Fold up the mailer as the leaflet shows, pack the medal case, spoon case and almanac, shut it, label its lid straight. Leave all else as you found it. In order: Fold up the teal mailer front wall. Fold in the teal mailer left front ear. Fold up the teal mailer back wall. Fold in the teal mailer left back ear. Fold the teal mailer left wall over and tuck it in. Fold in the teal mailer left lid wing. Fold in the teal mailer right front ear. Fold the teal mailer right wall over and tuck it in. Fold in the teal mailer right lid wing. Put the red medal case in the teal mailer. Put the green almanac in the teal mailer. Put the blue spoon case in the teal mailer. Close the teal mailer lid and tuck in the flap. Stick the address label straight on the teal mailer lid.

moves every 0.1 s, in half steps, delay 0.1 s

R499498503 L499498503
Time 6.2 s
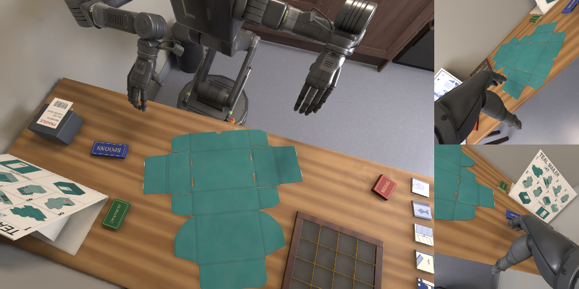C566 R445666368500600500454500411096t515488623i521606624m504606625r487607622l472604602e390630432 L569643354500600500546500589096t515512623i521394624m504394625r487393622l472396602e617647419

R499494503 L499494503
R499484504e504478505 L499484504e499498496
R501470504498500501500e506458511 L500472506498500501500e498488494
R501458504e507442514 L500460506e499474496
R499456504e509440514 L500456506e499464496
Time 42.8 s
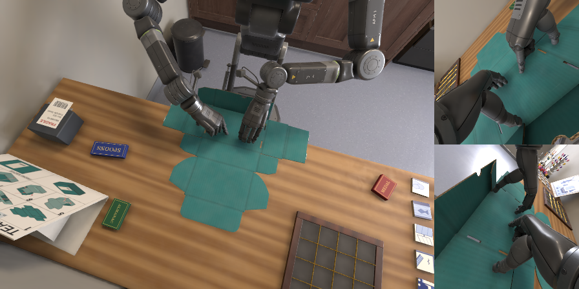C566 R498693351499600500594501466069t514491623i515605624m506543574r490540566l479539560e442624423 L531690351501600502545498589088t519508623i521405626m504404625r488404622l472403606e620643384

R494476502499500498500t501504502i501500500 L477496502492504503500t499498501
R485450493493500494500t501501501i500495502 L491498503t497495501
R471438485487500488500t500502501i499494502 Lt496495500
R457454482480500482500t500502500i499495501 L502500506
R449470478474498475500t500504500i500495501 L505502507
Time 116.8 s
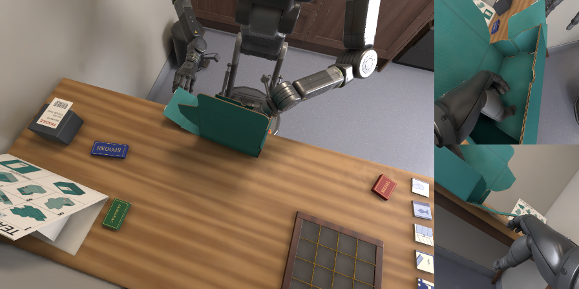C566 R471699395484571431479429432089t515495624i521599625m504598626r488599621l473598606e457644507 L528692347500600500595501531035t516480624i520430625m504430625r487427622l473425609e620647389

R539432479497504491500 Lt500492499i500501500m500499500
R546438479496504489500 Lt500494499
R553446476499506485500 Lt500495500i500499500
R559454474500506483500 Lt500495500
R564462470499508481500
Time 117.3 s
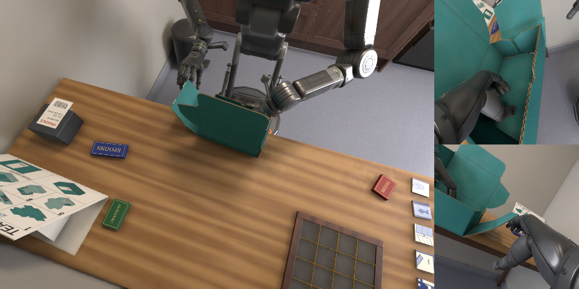C566 R481683391489571430469431435089t515495624i521598625m504599625r488599621l473598606e463646510 L528692347500600500595500531035t516481624i520431625m504429625r487427622l473425609e620647389

R564468470501506480500t500501500i501499500l500501500 Lt500493500i501500500
R557476469509494488500m500499500
R542482470514480497500m501500500r500499500l499500500 Lt500492499
R532486471517470505500m500499500 Li500501500
R525490474520466508500t500501500i500499500m500501500r500498500
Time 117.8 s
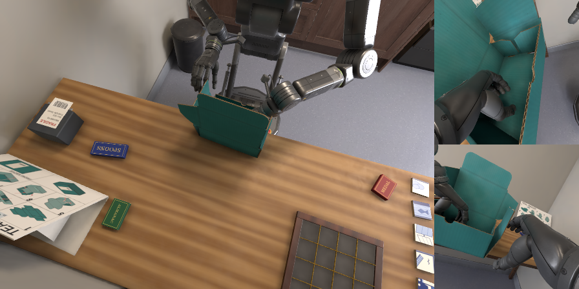C566 R496675384498575434463438431087t515496624i521597625m504598625r488599621l472598605e471653504 L528692347500600500595500531035t516479624i521430625m504429625r487427622l473425609e619647389

R516496475519466510500m500499500r500499500l500499500 Lt500493500
R508498476517466511500t500501500m500498500r500499500l501501500
R504502475515466512500l501499500e415464435
R503506473515464512500
R501508474515464512500i502501500l500498501
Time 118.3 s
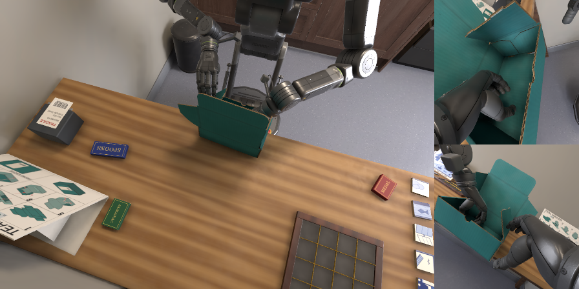C566 R500674379509584447491447415084t515497624i519595625m504597625r488597621l472598605e450648488 L528692347500600500595500531035t516480624i521431624m504429625r487427622l473425609e619647389

R499510475516464513500i502500500r500499500
R498508471516466513500t500505501i501497501m500499500
R498510467517466513500t500510501i501494501m500498500r500498500 Li500499500
R497510463519466510500t500514501i501492501m500496500 Lt500493499
R496510461519468510500t500515500i501492500m500495500r500497500l500498501
